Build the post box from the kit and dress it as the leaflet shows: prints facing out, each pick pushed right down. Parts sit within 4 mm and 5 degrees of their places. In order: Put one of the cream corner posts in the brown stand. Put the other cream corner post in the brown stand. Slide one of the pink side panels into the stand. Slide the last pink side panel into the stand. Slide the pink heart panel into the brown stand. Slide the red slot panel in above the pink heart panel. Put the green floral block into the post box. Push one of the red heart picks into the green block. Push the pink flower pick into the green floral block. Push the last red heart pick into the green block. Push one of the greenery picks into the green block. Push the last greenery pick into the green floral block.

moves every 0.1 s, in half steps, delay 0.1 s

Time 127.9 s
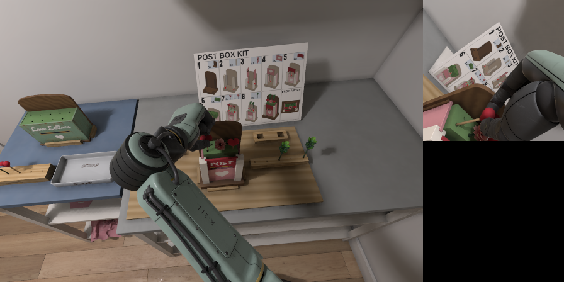C554 R490610335544587522498476597000t519542648i522568650m508554576r487551567e528589234

hold
R498512501
R498526501
R498532501
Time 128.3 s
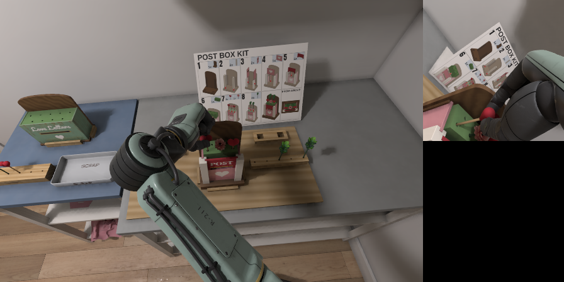C554 R490611335544587522498476597000t520542648i522568650m508554576r487551567e528589234

R500530500
R500522500
R500514500
R500508500
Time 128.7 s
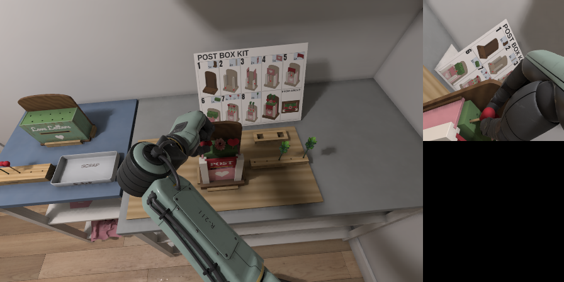C554 R490617335544587522498476597000t520542648i522568650m508554576r487551567e529589233

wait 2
R500500500t502507498i501493498
Rt500502499i500498499
R500498500t500499500i500501500
hold
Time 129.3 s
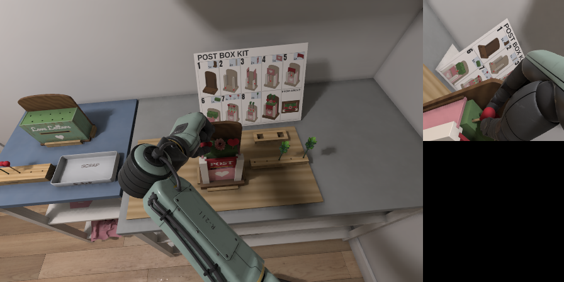C554 R490618335544587522498476597001t519542648i522569650m508554576r487551567e529589233

Rt500499500i500501500
Rt500499500i500501500
Rt500497500i499503500
Rt501493500i499508500m500499503r500499504
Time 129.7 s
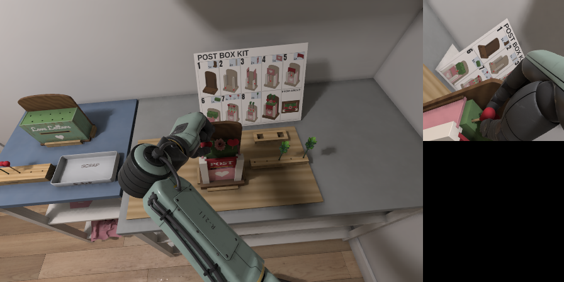C554 R490617335544587522498476597003t519540648i522571650m508554576r487551567e529589233

Rt500494500i499507500m500498505r500499506
Rm500499509r500499507
R500496500m500501506r500499507
R500480500t500500501m500500504r500499506
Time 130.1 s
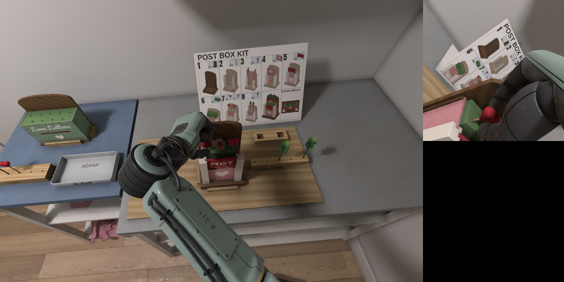C554 R490617335544587522498476597012t519534648i521578650m508552581r487550573e529589233

R503464500t500498501i499502500m500500503r500498505
R513448503t500495500i499505500m500500503r500499503
R527442504t500492500i499508500
R557456510m500500503
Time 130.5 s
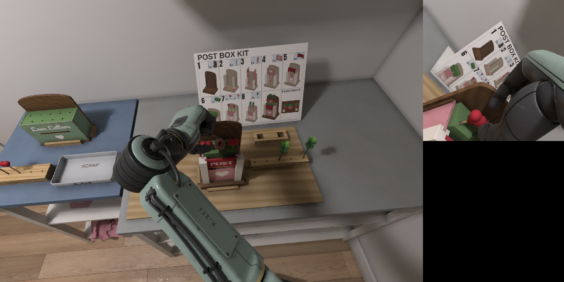C554 R491610335544587522498476597015t519532649i520580650m508553586r487548579e528589234

R585476515
R601496518
R606510518500498500500
R606518518
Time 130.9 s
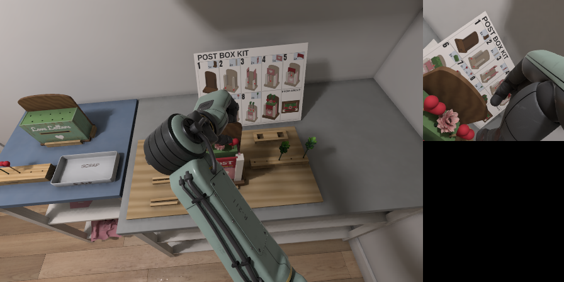C554 R507604338544587522498477597025t519526649i520587650m508553589r487548580e535590232

R605524517499500498500
R602530517499500498500
R602532517
R601534518
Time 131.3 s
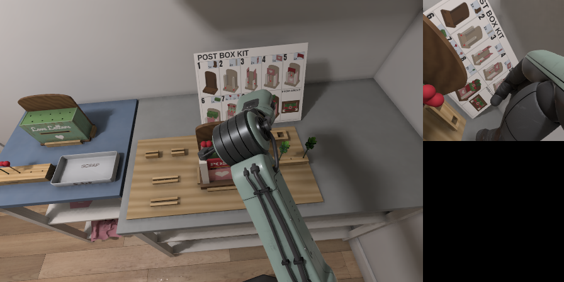C554 R530609342544588521497478598025t519526649i520587650m508553589r487548580e543592226

R599538516502498499500
R599540516
R598542515
R594542516500500500500
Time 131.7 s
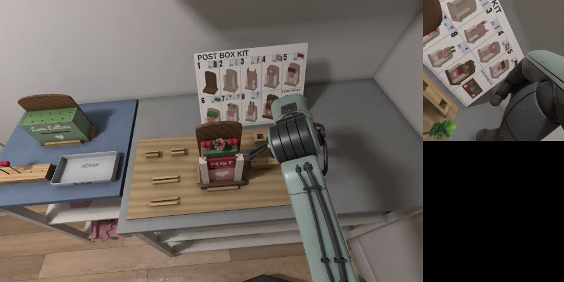C554 R552617346544587521496478597025t519526649i520587650m508553589r487548580e547592222

R585544515
R566540513
R545532510
R522518505
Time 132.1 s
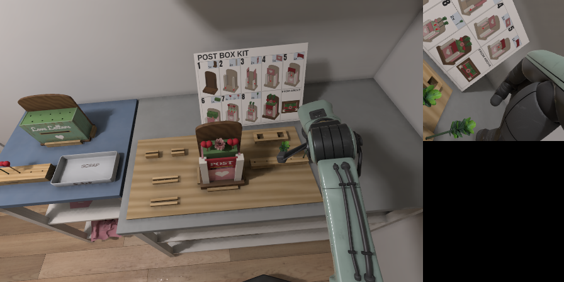C554 R571626349543588521496479598025t519526649i520587650m508553589r487548580e549592222

hold
hold
hold
R498514501
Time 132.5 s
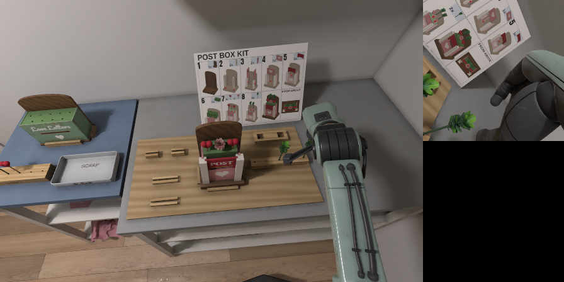C554 R574628350543588521496478598025t519526649i520587650m508553589r487548580e549592222

R498530501
R500540500499498498500
R499542498
R497534500502500499500
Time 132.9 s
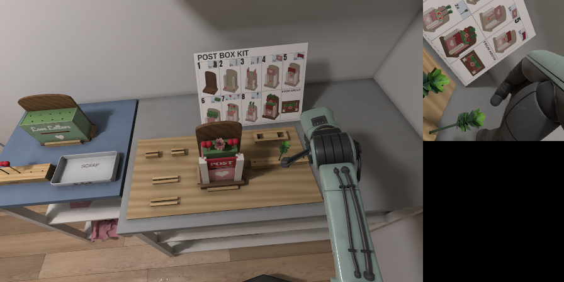C554 R574634350544587521495479598025t519526649i520587650m508553589r487548580e549592222

R498524501
R500514500
hold
hold
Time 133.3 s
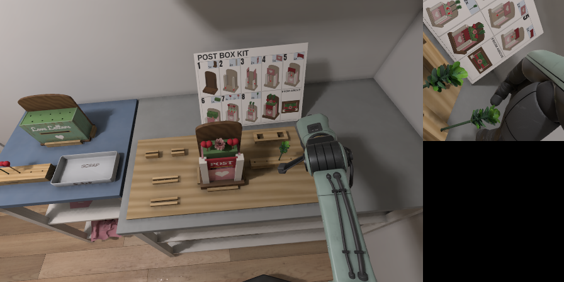C554 R573640350544587522495478597025t519526649i520587650m508553589r487548580e549592222

Rt500503500i500498500
Rt500506500i500495500
hold
Rt500505500i500495500
Rt501504500i501495500
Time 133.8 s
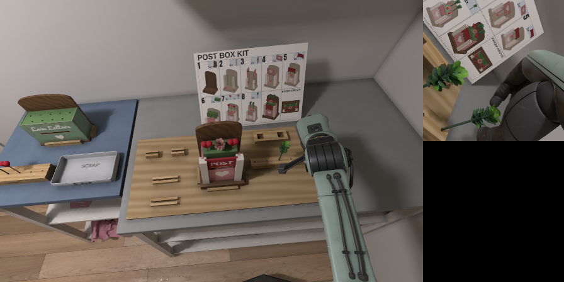C554 R573640350544587522495478597019t519530649i520583650m508553589r487548580e549592222

Rt500504500i500495500
Rt500504500i501494500
Rt500504500i501495500
Rt500502499i500497499
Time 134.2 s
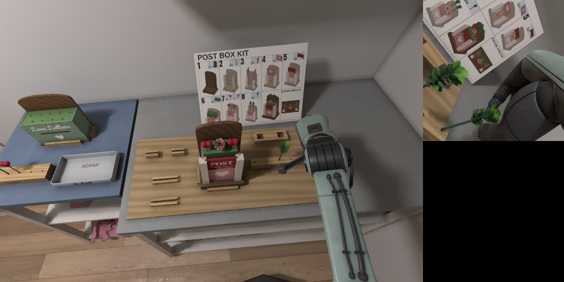C554 R573640350544587522495478597013t519534649i520579650m508553589r487548580e549592222

Rt501506498i501494498m500500498r500500498
Rt501509497i501492497m500500496r500500496
hold
Rt501509498i501492498m500500496r500500496
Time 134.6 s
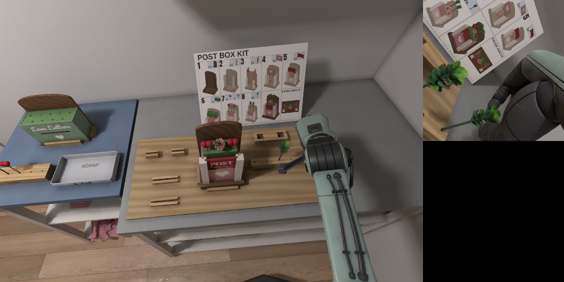C554 R573640350544587522495478597010t519535648i521576650m508553587r487549578e549592222

Rm500500496r500500497
Rt502509498m500500496r500500497
Rt502508498m500500496r500501497
R499496498t502506499i501494499m500500496r500501497
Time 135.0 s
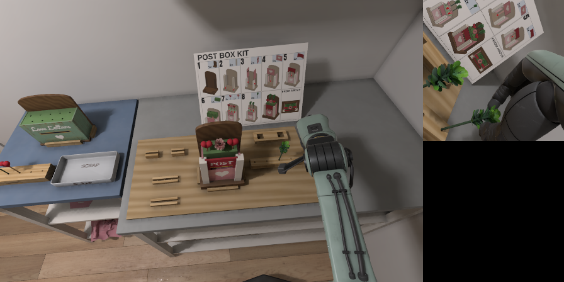C554 R573640350544587522495478597009t519536648i521576650m508553582r487549574e549592222

R499490496t502505499r500501497
R500474497i500495499m500501497r500501497
R500456497t501504499i500496499
R497438500t500504499m500501500r500501500
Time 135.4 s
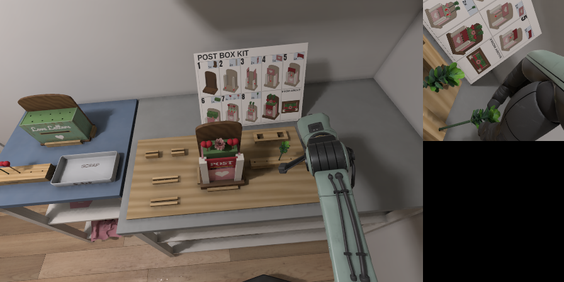C554 R573637349544587522495478597010t520536648i521576650m508553578r487550570e549592221

R492426499m500500501
R473414499m500499502
R455406496r500500501
R438410494i500497499
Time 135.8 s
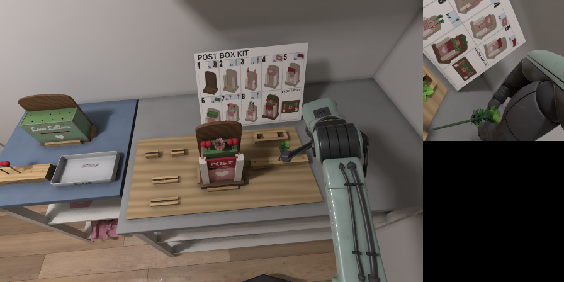C554 R571621349544587522495478597010t520535648i521576650m508554578r487551570e548592222

R425418492
R417426491m500500501r500499501
R411432490
R406440490t500503499m500500501
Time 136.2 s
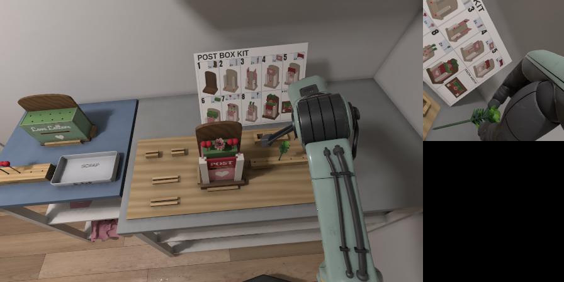C554 R555602347545587522495477597010t520535648i521577650m509553579r487550571e546592227

R401446491499498498500r500500501
R397452489
R395456489
R395462489498500501500
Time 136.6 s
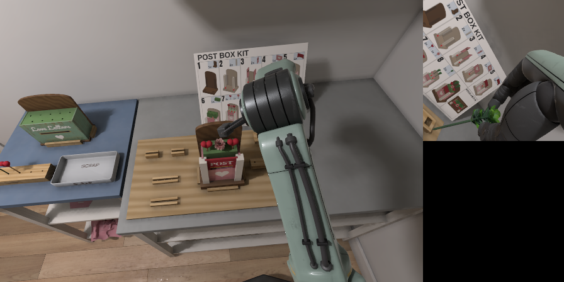C554 R534590345545586523494477597010t520535648i521576650m509553580r487550572e541590234

R395468489
R403478490
R418488492
R446504495
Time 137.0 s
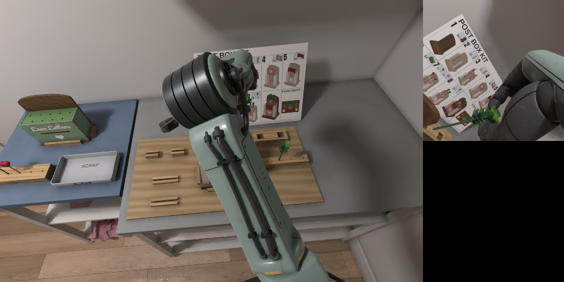C554 R512583342545586523494478597010t520535648i521576650m509553580r487550572e531588240

R475516498
R493516498
R500506500
hold
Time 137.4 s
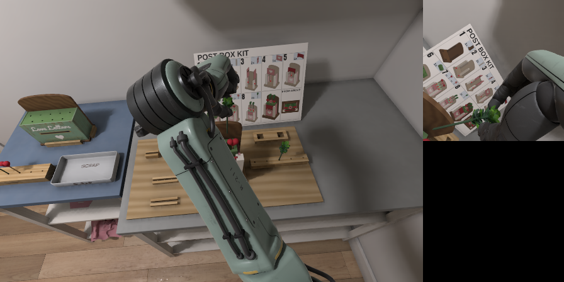C554 R504585341545587522494478597010t520535648i521576650m509553580r487550572e528587241

hold
R499512498
R499526498
R499532496
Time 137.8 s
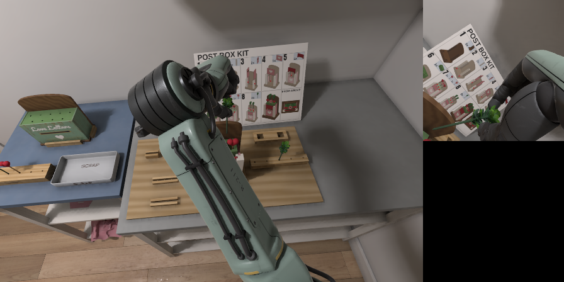C554 R504586341545587522494478597010t520535648i521576650m509553580r487550572e528587241

R499532496
R497528497
R499524498
R501516502
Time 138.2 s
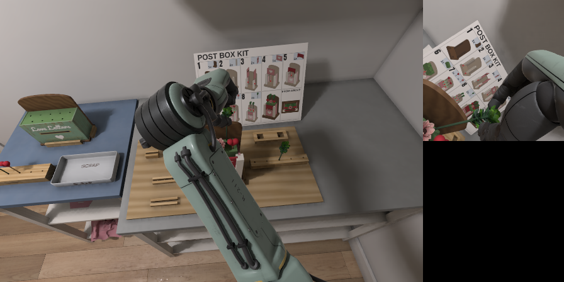C554 R504593340545587522494478597010t520535648i521576650m509553580r487550572e530588238

R503510503
R503508503
R504508505
R503508503
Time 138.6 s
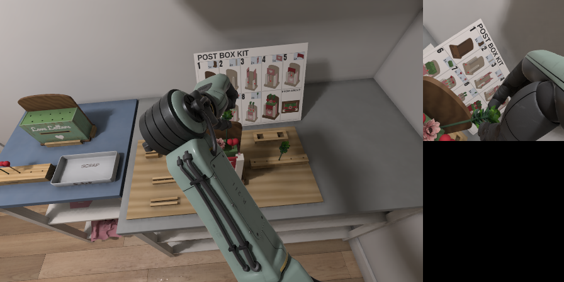C554 R504596341545587522494478597010t520535648i521576650m509553580r487550572e531589237

R503508500
hold
R500502500
hold
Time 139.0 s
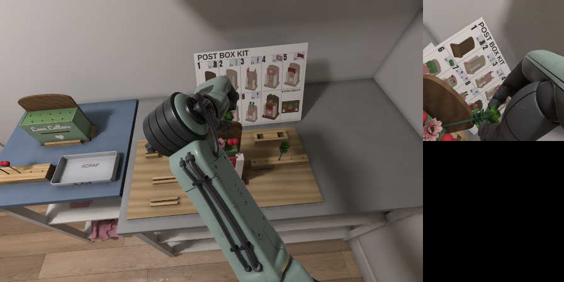C554 R505597341545587522494478597010t520535648i521576650m509553580r487550572e531589236

hold
R498512501t499505500i501495499
R498526501t499506499i501494498m500500499r500500499
R500530500m500501498r500501498
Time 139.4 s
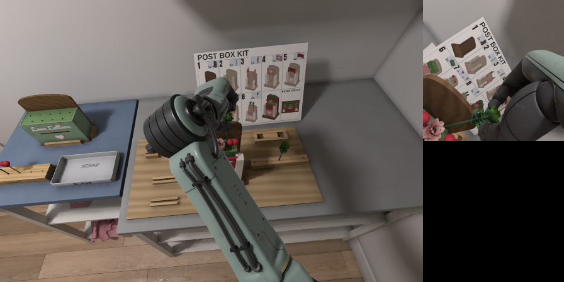C554 R504599342545587522494478597010t520535648i521576650m509553580r487550572e531589236

R500526500t501507498i501493498r500501497
R500522500i501494499m500501498
R500516500
hold
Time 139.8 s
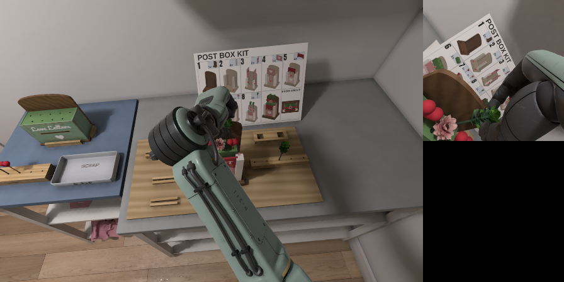C554 R504605342545587522494478597010t519536648i521576650m509554578r487551569e533589235

hold
R500504500
hold
Rt501504500i500494499
R500502500t500501500i500498500
Rt500499500i500501500
R500500500
Rt500499500i500501500
Ri500501500
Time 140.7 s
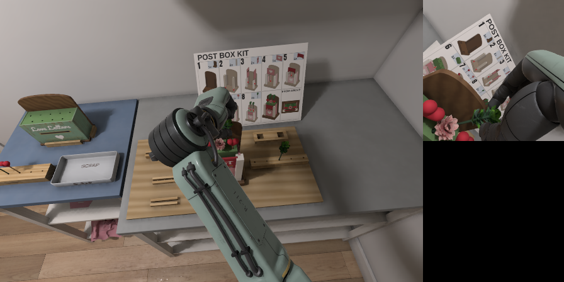C554 R504605341545587522494478597011t518535648i521578650m509554577r487551569e533589234

Rt501497500i500503500
Rt501492500i499507500m500500502r500499503
Rt501491500m499501505r500499506
Rt500494500m499498509r500498508
Rt500498500m500498509r500499506
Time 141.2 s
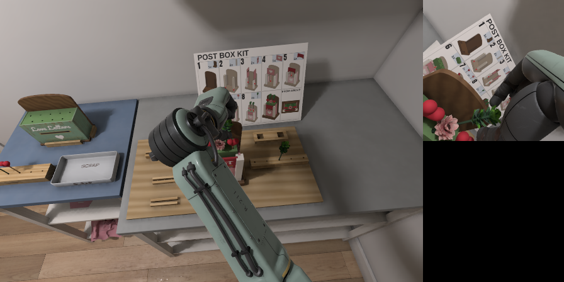C554 R504605341545587522494478597023t519527648i520585650m508554581r487550573e533589234

R500496500m500499506r500499505
R500482500
R500468500t500499500i499501499m500501502
R506462501m500500502
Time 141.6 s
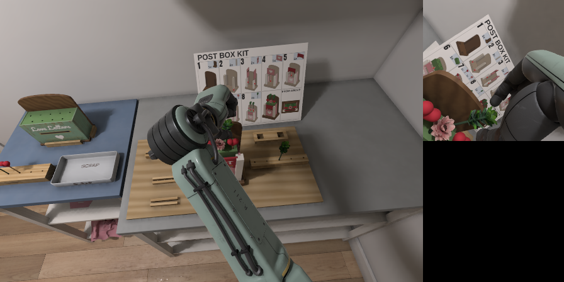C554 R504602341545587522494478597024t519526648i520586650m508552588r487548579e532589235

R513466503i500501500
R531488503
R554516505
R572536508
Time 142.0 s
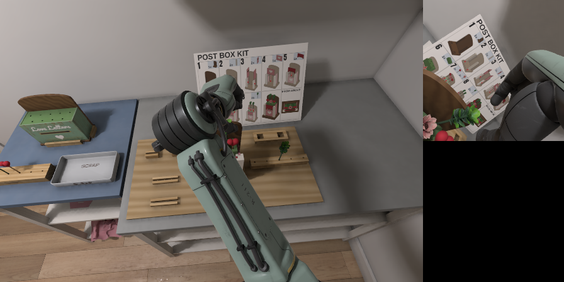C554 R509598342545587522494478597025t519526648i520587650m508552590r487548579e533589236

R583546509
R587554508
R586558507
R584560508501502502500
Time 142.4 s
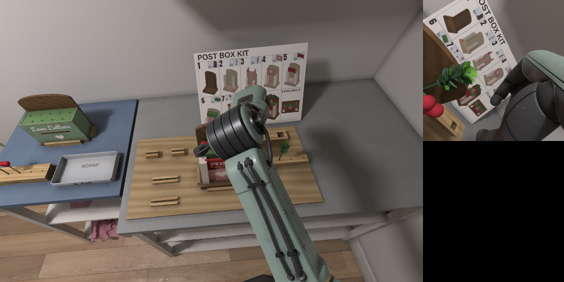C554 R527608344544587522494479598025t519526648i520587650m508552590r487548579e541591229

R583560509
R577560509
R570558507
R554550505
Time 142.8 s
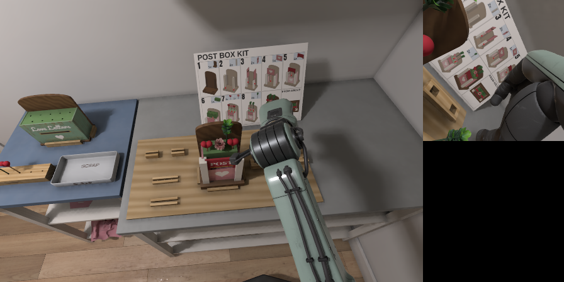C554 R545622346544587521495478598025t519526648i520587650m508552590r487548579e546592223

R534538503
R517520502
R504508499
hold
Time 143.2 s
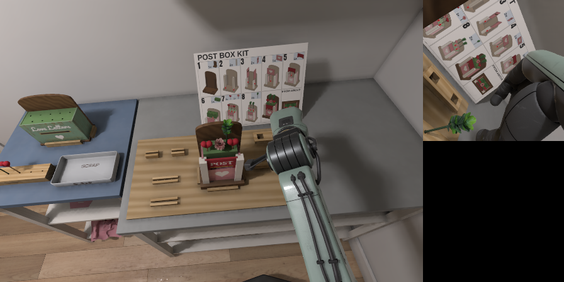C554 R551628347544587522495478597025t519526648i520587650m508552590r487548579e547593220

hold
R500514500
R500530500
R500538500
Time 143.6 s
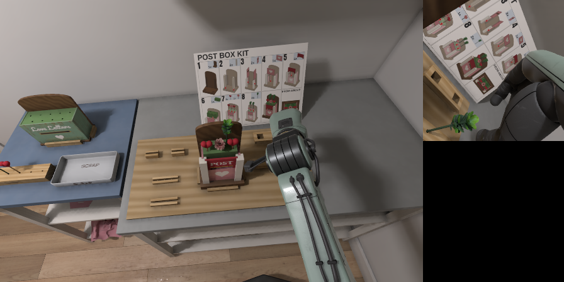C554 R551631346544587522495478597025t519526648i520587650m508552590r487548579e547593220

R500540500
R500536500
R500526500
R500514500
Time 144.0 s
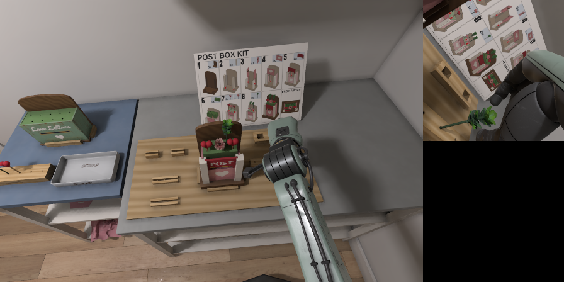C554 R551639347544587522495478597025t519526648i520587650m508552590r487548579e547593220

hold
hold
Rt500501501i500498500
Rt500504500i500494500
Rt500505500
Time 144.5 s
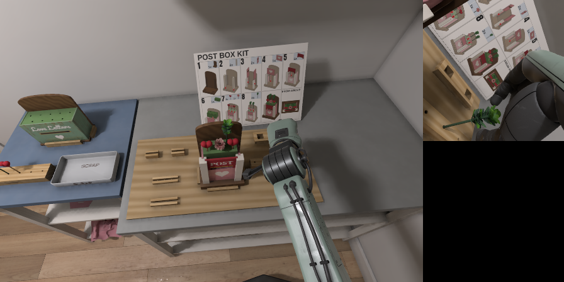C554 R551640347544587522495478597024t519526649i520586650m508552590r487548579e547593220

Rt500506500i500494500
Ri500494500
Rt500504500i501494500
Rt500504500i501494500
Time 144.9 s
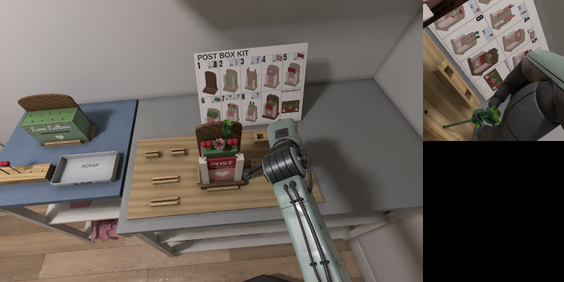C554 R551640347544587522495478597015t519532649i520579650m508552590r487548579e547593220

Rt500505500i501494500
Rt501500500i500498500
Rt501504499i501495499m500500499
Rt501508498i501492497m500500496r500500497
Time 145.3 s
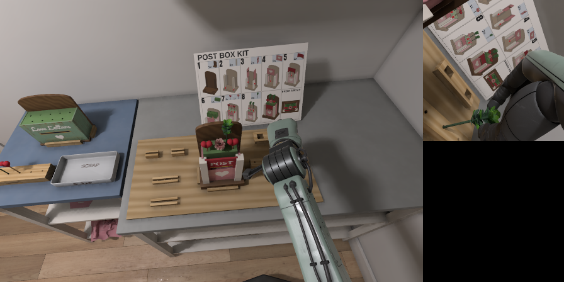C554 R551640347544587522495478597012t519533649i521576651m508552590r487548579e547593220

Rt501511497i502490496r500500496
Ri501490497m500500496
Rt501511497i501489497m500500496r500500497
Rm500500496r500500497
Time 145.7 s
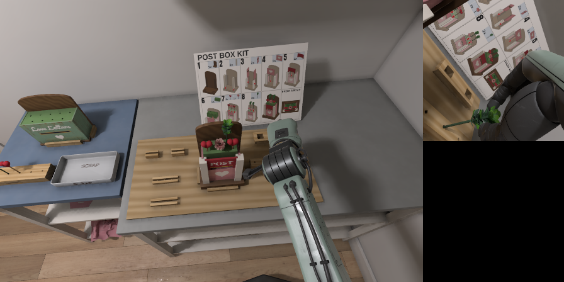C554 R551640347544587522495478597009t519535648i521574650m508553585r487549576e547593220

Rt501510498m500500496r500500497
Rm500500496r500501497
R500498500t501509498i502490497m500500496r500501497
R501496504t501508498i501492498m500500496r500501497
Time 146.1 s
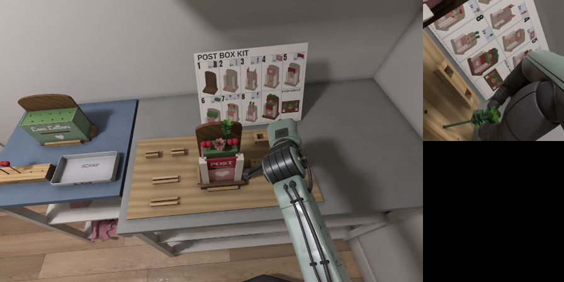C554 R551640347544587522495478597010t519535649i521574650m508553581r487549572e547593220

R499490508t501507498i501493498m500501497r500501497
R498476507t501507499
R498460501t501506499i501494499m500501500r500501499
R495448494t501505499i500495499m500500502r500501501
